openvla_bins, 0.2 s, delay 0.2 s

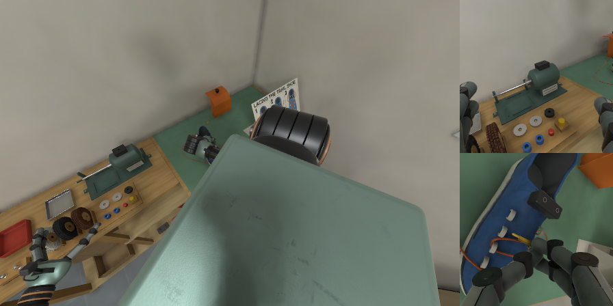R -107 -51 880, 20 -7 98, 41 -90 -15, 0, tips 0 -1 145, 12 3 148, -12 3 146. L -538 260 514, -20 -71 68, 97 -2 26, 126, tips 0 75 145, 12 -74 147, -12 -74 147. Base. Head -62 57. Camera 1649, 0 -54 -84

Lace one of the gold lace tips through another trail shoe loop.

125 129 135 128 128 128 0 128 128 128 128 127 128 128 127 128 128 128 128 128 128 128 255 128 128 128 128 128 128 128 128 128 128 128 128 128 128
